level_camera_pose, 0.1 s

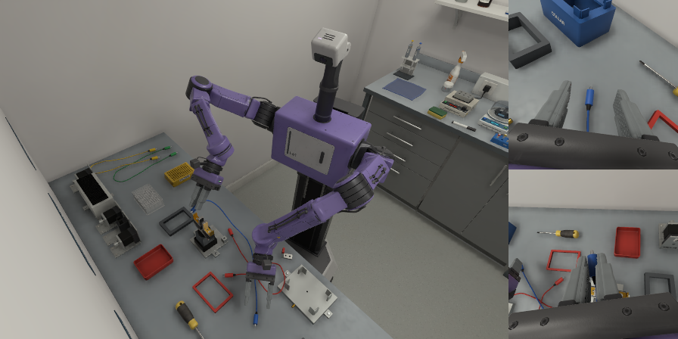R -175 817 674, -38 67 -64, -86 1 51, 14. L 39 1008 427, -11 59 -80, -99 0 13, 60. Base. Camera 1933, 2 69 72, 100 -3 0
R456704419462567436414501551014 L510752357489559420401500513060 B500500500

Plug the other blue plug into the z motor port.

R456704418462567436414501551000 L510754355489559420401500513034
